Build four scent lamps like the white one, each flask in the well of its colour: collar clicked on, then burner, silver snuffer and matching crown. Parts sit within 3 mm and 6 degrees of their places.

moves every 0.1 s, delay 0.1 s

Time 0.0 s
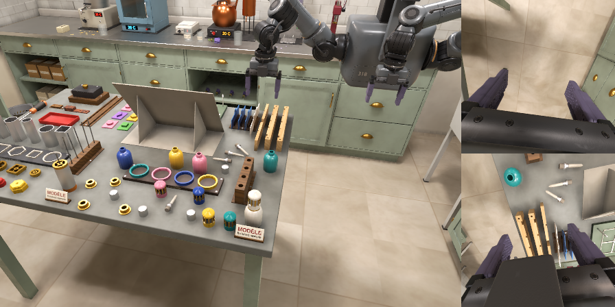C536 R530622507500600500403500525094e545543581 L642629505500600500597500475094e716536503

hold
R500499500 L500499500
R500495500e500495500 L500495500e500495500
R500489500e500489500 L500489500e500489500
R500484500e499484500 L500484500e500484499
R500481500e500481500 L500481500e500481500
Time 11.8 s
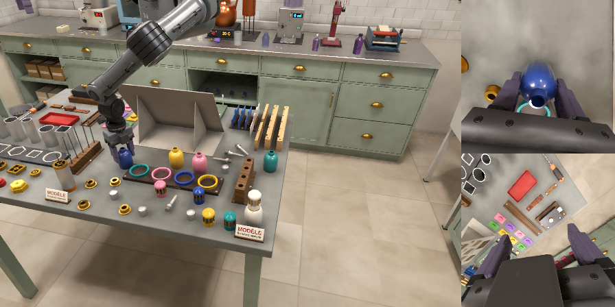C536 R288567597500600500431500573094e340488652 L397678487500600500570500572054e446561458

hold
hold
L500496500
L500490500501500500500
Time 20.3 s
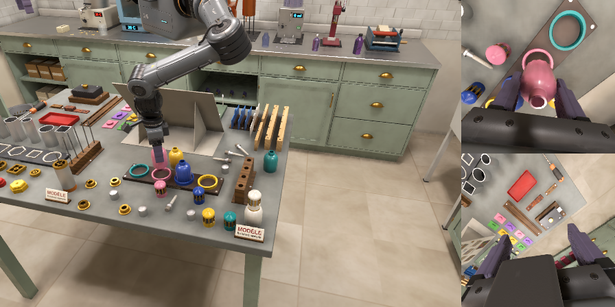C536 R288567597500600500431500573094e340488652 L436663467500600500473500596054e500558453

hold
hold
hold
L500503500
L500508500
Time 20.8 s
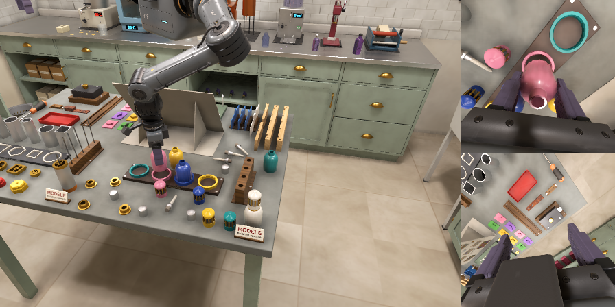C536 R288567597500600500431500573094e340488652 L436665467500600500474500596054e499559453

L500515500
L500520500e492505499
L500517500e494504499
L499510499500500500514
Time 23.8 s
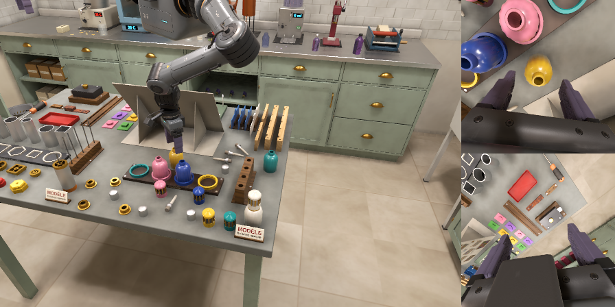C536 R288567597500600500431500573094e340488652 L447666486500600500449500586072e505561455

L500523501
L500518500500500500477
L500512499
L500507500
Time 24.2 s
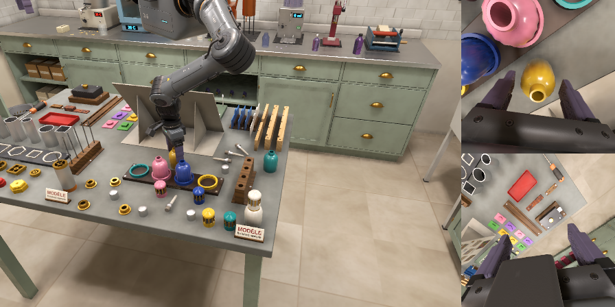C536 R288567597500600500431500573094e340488652 L447676487500600500449500586072e502566455

L500503500
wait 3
L500500500500500500494
hold
hold
L500495500
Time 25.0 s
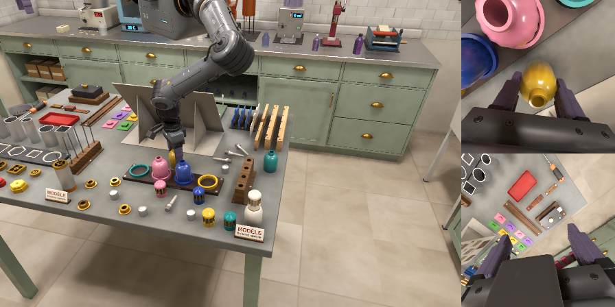C536 R288567597500600500431500573094e340488652 L448678487500600500449500586054e501567455

L500489500
L501478500
L505468500500498500500
L518461499500494500500
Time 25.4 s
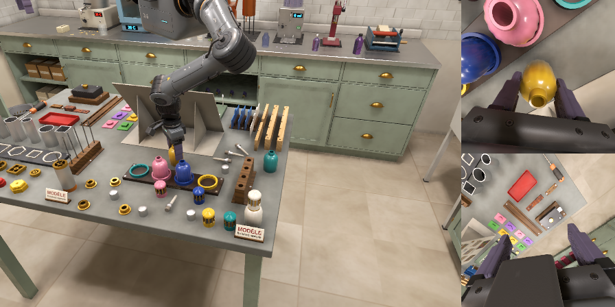C536 R288567597500600500431500573094e340488652 L448673487500600500449500586054e503564455

L532459498500489500500
L545466493500482500500
L551476484500476500500
L548489471500471500500
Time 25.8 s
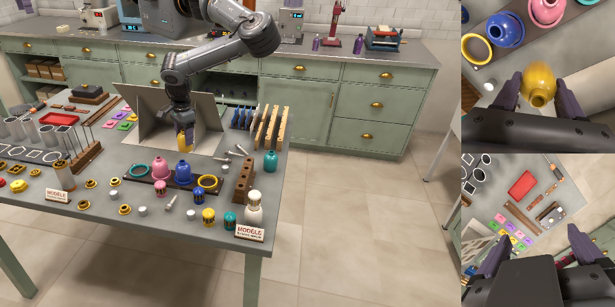C536 R288567597500600500431500573094e340488652 L461656485500600500435500576054e524554463

L538501459500469500500e537489535
L525515452500473500500e514498514
L514525451500478499500e494504496
L506525461499485499500
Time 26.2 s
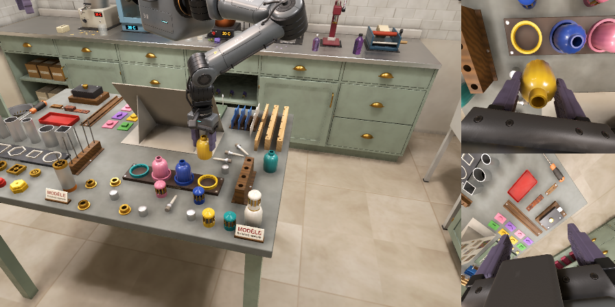C536 R288568597500600500431500573094e340488652 L478656469499600500409499541054e541549477

L501518473499491500500
L501509487500496500500
hold
L500500500
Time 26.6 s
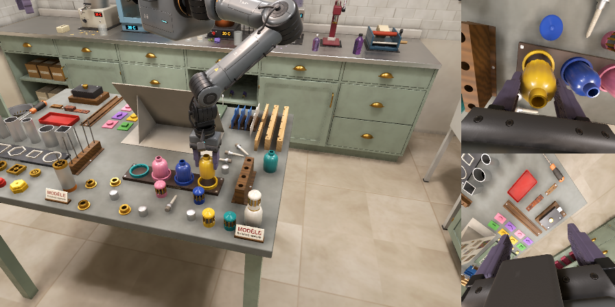C536 R288567597500600500431500573094e340488652 L480664456500600500403500525054e537551473

hold
hold
L499503501
L499508501
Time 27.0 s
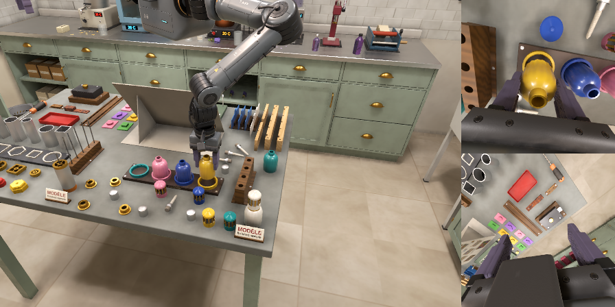C536 R288567597500600500431500573094e340488652 L480665456500600500403500525054e536551473

L500515500
L501520500
L500517500
L500511500500499500514
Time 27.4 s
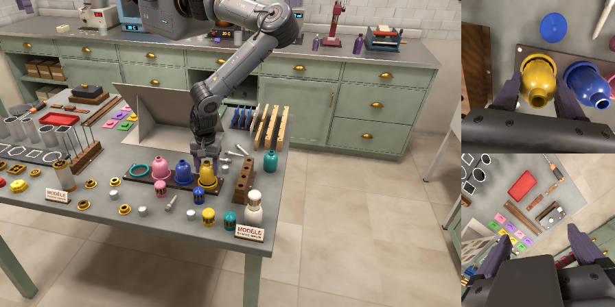C536 R288567597500600500431500573094e340488652 L480672456500600500403500525054e533552470

L500506500
L500503500500500500500
hold
L500501500
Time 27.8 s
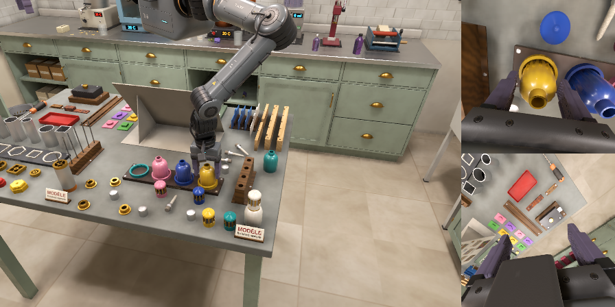C536 R288567597500600500431500573094e340488652 L479675456500600500403500525068e531553469

hold
hold
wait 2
L500492500
L500482500
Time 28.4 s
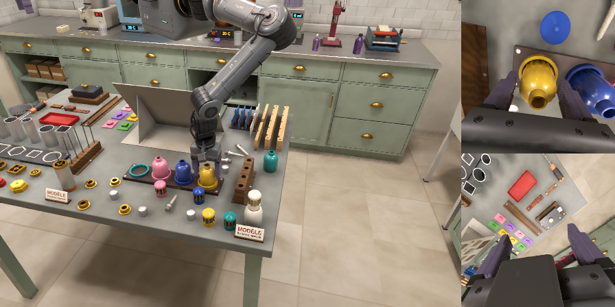C536 R288567597500600500431500573094e340488652 L479675456500600500403500525068e531553469

L501470500
L504461502500498500505
L514465505500491500500
L526475510500483500500
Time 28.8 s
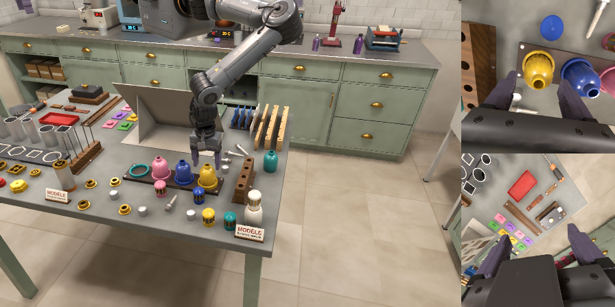C536 R288567597500600500431500573094e340488652 L480662456500600500403500524068e538550474

L540487517501474500500e534493541
L551496521501468500500e534492550
L556500523500465500500e531490554
L558500523500465499500e526487556
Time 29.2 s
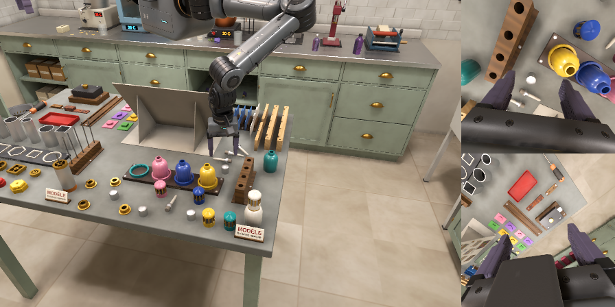C536 R288567597500600500431500573094e340488652 L497655463500600500401500486073e552546492

L558500524500465500500e520489557
L557502523500465500500e515491555
L553508521500467500500e510496548
L546515519500470500500e505494532
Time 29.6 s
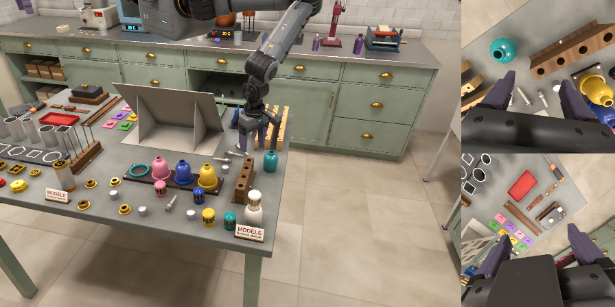C536 R288568597500600500431500573094e340488652 L523656474500600500423500436073e562541518

L534518514500478499500e501493511
L521516508500487499500e500498501
L509510503500494500500
hold
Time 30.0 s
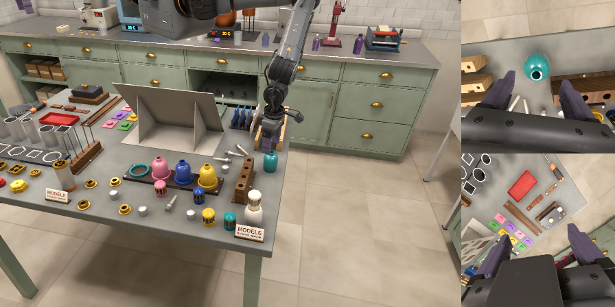C536 R288568597500600500431500573094e340488652 L538663480500600500449500414073e563540526

hold
hold
L499506500
L499513500
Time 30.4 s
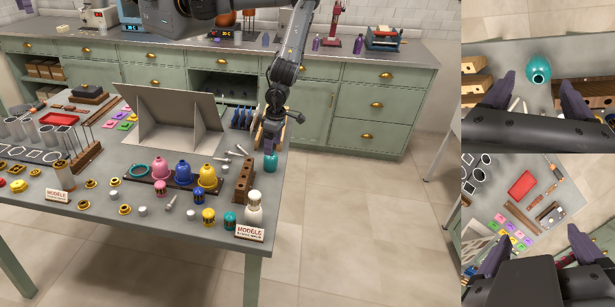C536 R288567597500600500431500573094e340488652 L539664480500600500451500413073e563540526

L499520500
L500524500
L500523500
L500519499499500500477e500513495
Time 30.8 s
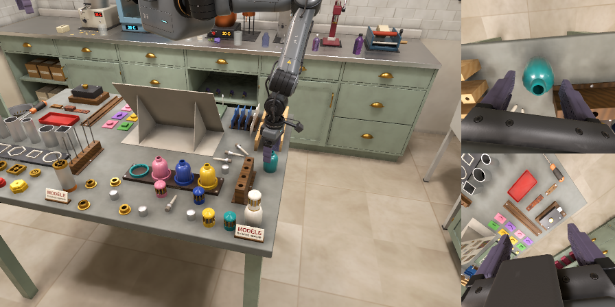C536 R288567597500600500431500573094e340488652 L539673480500600500451500413073e562545522

L500512500e500509499
L500507501e500504498
Le500502499
hold
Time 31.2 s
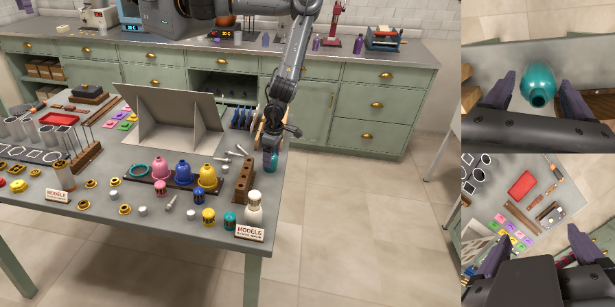C536 R288568597500600500431500573094e340488652 L539678480500600500451500413064e562549520

L500500500
hold
hold
L500500500500500500495
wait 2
L500495500
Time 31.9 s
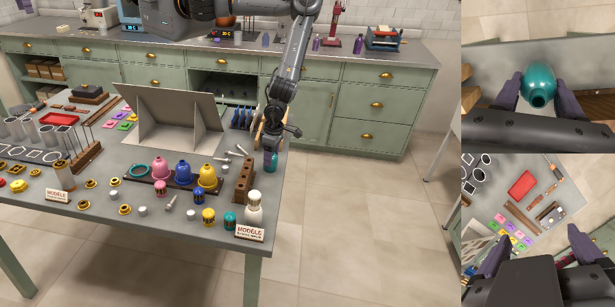C536 R288567597500600500431500573094e340489652 L539678480500600500451500413053e562549520

L500489500
L500479499
L499468499e501483513
L496458500e500478516
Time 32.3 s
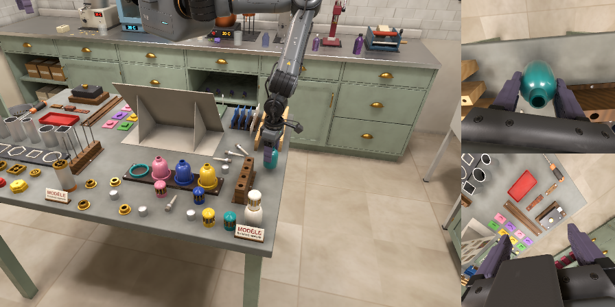C536 R288567597500600500431500573094e340489652 L538671480500600500451500413053e562545521

L490453500501501500500e499474514
L477457498501503500500e498478505
L463464497500505500500e497488495
L450475497500508500500e497496481
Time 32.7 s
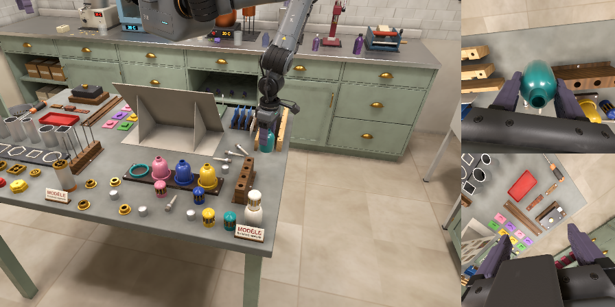C536 R288568597500600500431500573094e340488652 L531652479500600500448500415053e562535527

L444485497500510500500e495505466
L441493497500511500500e493512456
L440498496500513501500e487517447
L440500496500516501500e480517440
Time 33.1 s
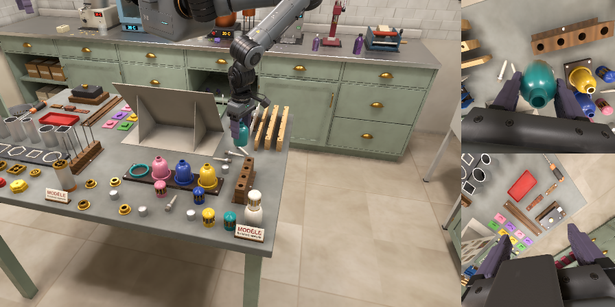C536 R288567597500600500431500573094e340489651 L506646478501600500435500424053e560536514

L441500496500518500500e472521437
L441499497500520500500
L441499497501522500500
L440499496500522500500
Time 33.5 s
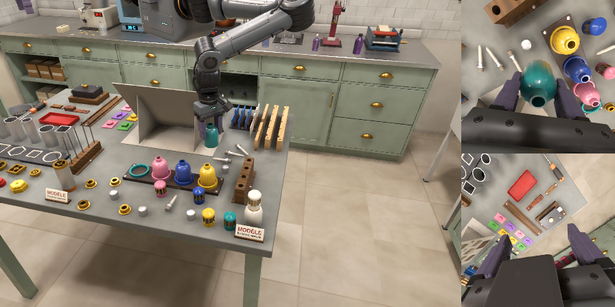C536 R288568597500600500431500573094e340489651 L479646477500600500416500446053e548545486

L440500496500521500500
L441500497500519501500e442514457
L440500497500517501500e439512464
L441500496500515500500e436509470
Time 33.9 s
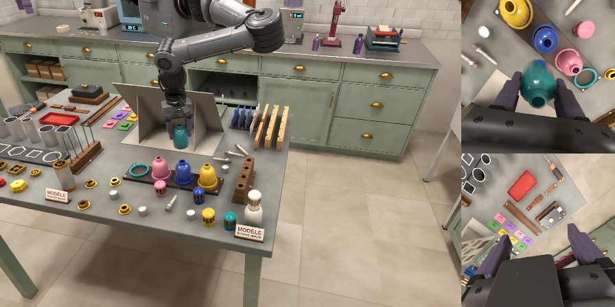C536 R288567597500600500431500573094e340489651 L453646475500600500403500475053e524554463

L441500498500513500500e436499475
L441499497500511501500e435486481
L445501496500508500500e438482487
L456510497500506500500e448490494
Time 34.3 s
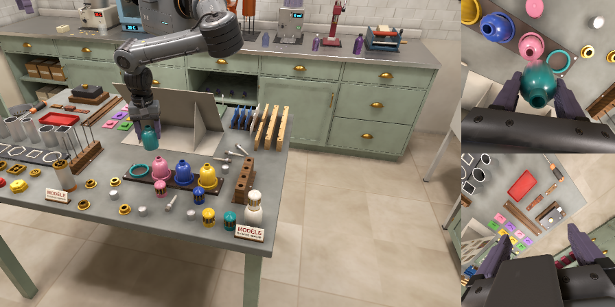C536 R288567597500600500431500573094e340489651 L426646474500600500400500493053e494553452

L468520498500505500500e463502498
L483531499e476514501
L494538500e488523502
L499531500e496520502
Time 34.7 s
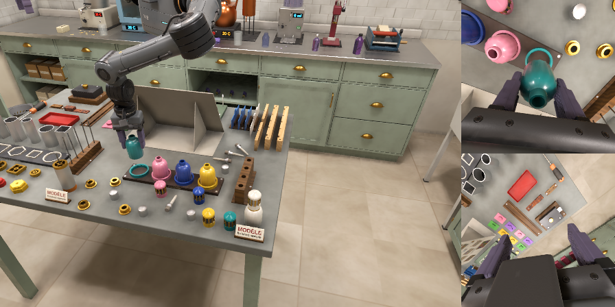C536 R288567597500600500431500573094e340489651 L414657473501600500400501499053e476554450

L501520500
L500508500
hold
hold
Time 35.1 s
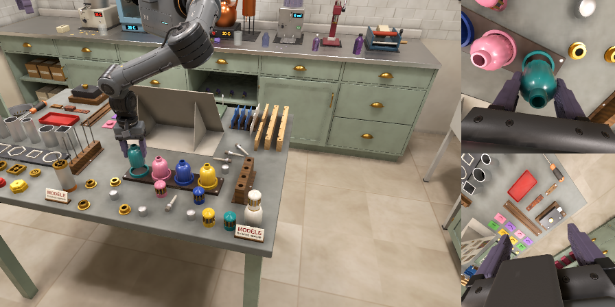C536 R288567597500600500431500573094e340489652 L414665473500600500400500499053e474560451

hold
L500503500
L500508500
L500515500
L500520500
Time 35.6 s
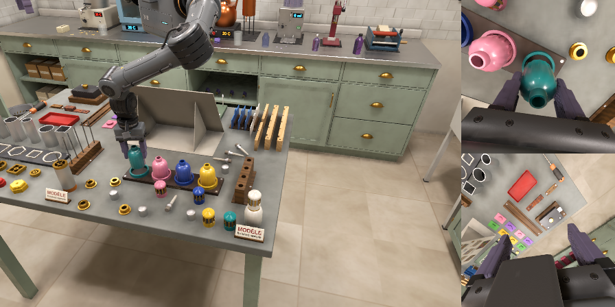C536 R288567597500600500431500573094e340489652 L414667473500600500400500499053e474561451

L500517500
L500511500500500500514
L500506500
L500504500
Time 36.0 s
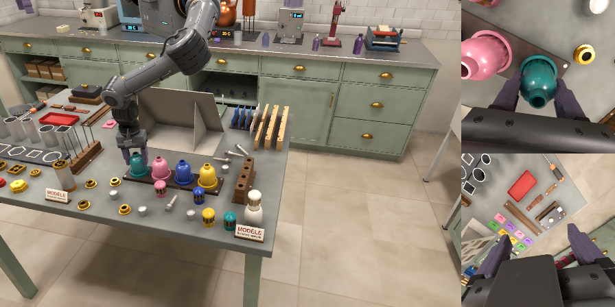C536 R288567597500600500431500573094e340489652 L414674473500600500400500499053e472565452

hold
hold
hold
hold
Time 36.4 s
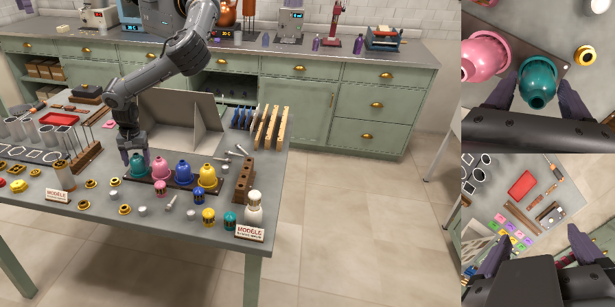C536 R288568597500600500431500573094e340489652 L414675473500600500400500499067e472565452

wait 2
L500491500
L500481500
L499468499500501501500
L496459498500503500480
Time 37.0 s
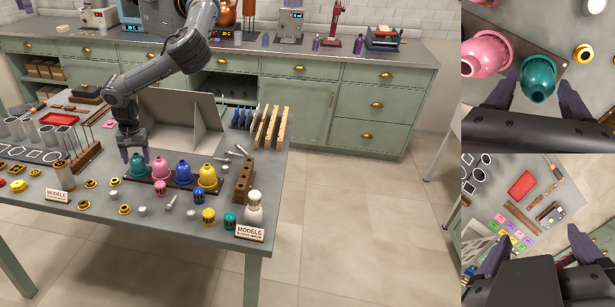C536 R288567597500600500431500573094e340489652 L414671473500600500400500499067e473563451

L489465493500509499500e494480498
L479479488500515500500e483484500
L469501482500522500500
L463521478500527500500
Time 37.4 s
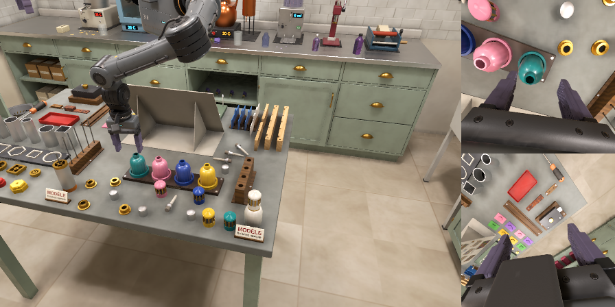C536 R288567597500600500431500573094e340488652 L409657470500600500401500512061e472555451

L468537482500524500500
L476545486499518501500
L487538492499511501500
L495525496
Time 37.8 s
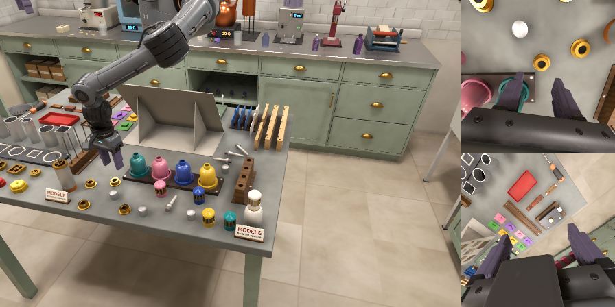C536 R288567597500600500431500573094e340488652 L395671462500600500411500546047e457562454

L499512498500501500500
L500504500
hold
hold
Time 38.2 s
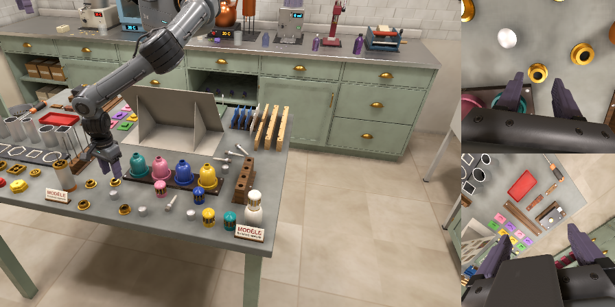C536 R288567597500600500431500573094e340488652 L394677461500600500413500549047e454565456

hold
hold
L500506501
L500512501
L501516501
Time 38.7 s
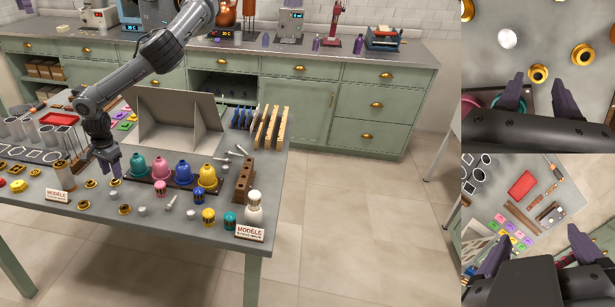C536 R288567597500600500431500573094e340488652 L394678461500600500413500549047e454566456

L500517500500500500479
L500514500
L500508500
L500503499
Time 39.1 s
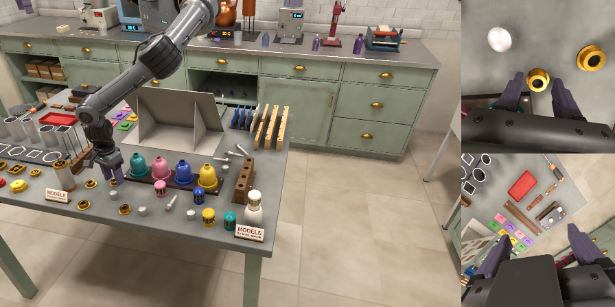C536 R288567597500600500431500573094e340488652 L394685461500600500413500549047e452570457

hold
L500500500
hold
L500500500500500501496
hold
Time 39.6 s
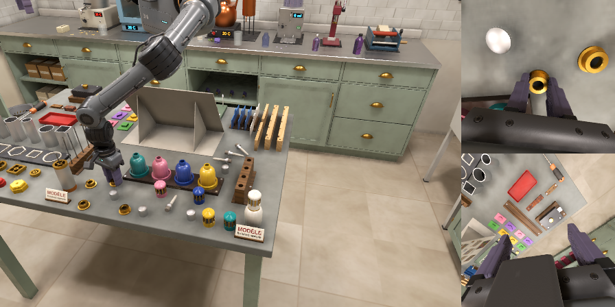C536 R288567597500600500431500573094e340488652 L394686461500600500413500549030e452571458

hold
L500497500
L501492500
L500483499e501487495
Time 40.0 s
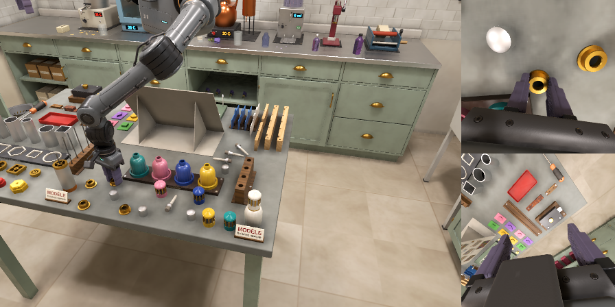C536 R288567597500600500431500573094e340488652 L394685461499600500413499549030e453570457

L500475500
L503466502500500499500
L508459505
L517456511
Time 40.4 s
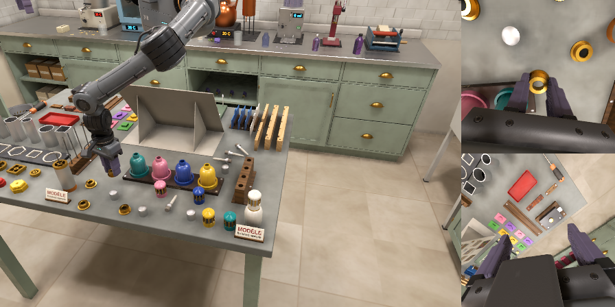C536 R288567597500600500431500573094e340489652 L395672461500600500413500549030e455563455

L528458516
L534465520
L535473521
L527482517
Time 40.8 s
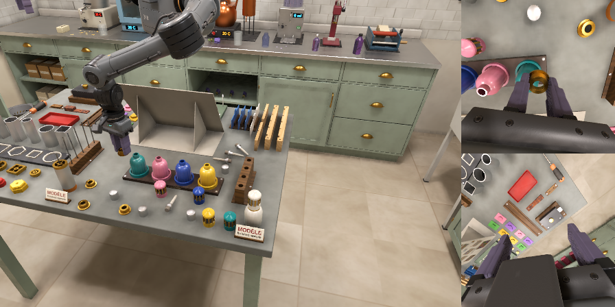C536 R288567597500600500431500573094e340489652 L408655469500600500413500549030e469554451

L517490510e514494499
L507495505e504496500
Le500499500
hold
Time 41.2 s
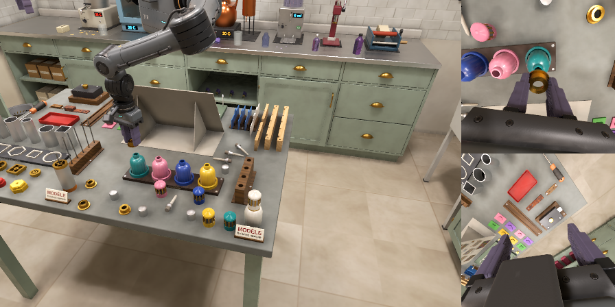C536 R288567597500600500431500573094e340488652 L414651473500600500413500549030e476551450

hold
L500508500500500500490
L501518500
L501525501
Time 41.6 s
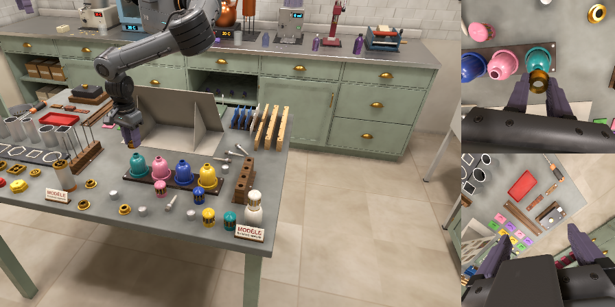C536 R288567597500600500431500573094e340489652 L414653473500600500413500549030e476552450

L500526500
L500520500
L500512500
L500509499
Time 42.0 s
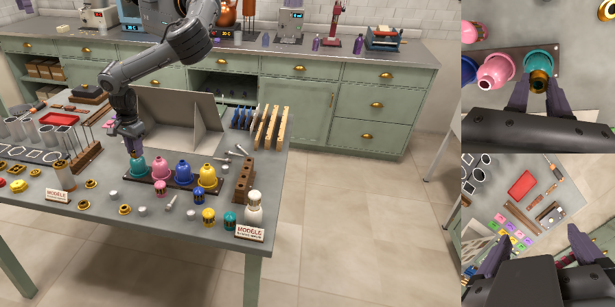C536 R288567597500600500431500573094e340489652 L414663473500600500413500549029e474557451

L500510500e498502500
L500509500e498502500
L501512500e498506501
L501513501500499500500e498507501
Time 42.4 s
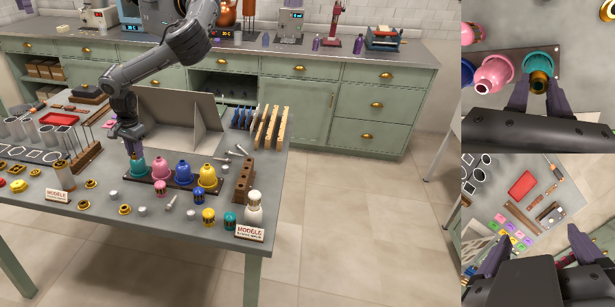C536 R288568597500600500431500573094e340489652 L414665473500600500413500550030e473558451

Le497505501
L501506500
L501501500
L501500500
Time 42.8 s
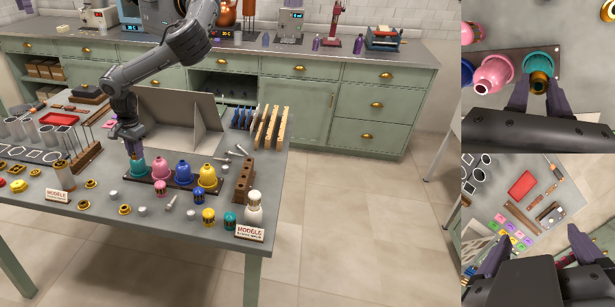C536 R288568597500600500431500573094e340489652 L414665473500600500413500549030e473558451

hold
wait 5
L501500500
hold
hold
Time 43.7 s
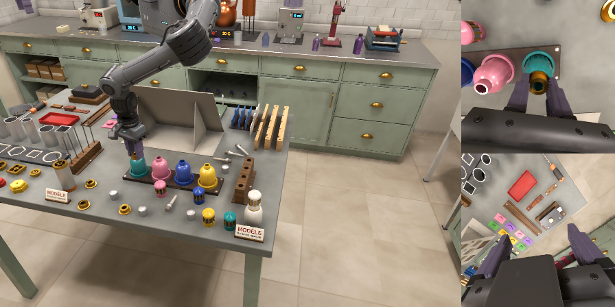C536 R288567597500600500431500573094e340489652 L414665473500600500413500549030e474558451

L500500500500500500514
hold
hold
hold
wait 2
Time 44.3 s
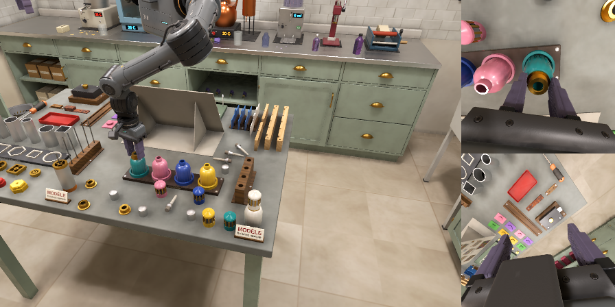C536 R288567597500600500431500573094e340489652 L414665473500600500413500549043e474558451

hold
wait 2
L499493500
L497484499500501500504
L487477495500502500500
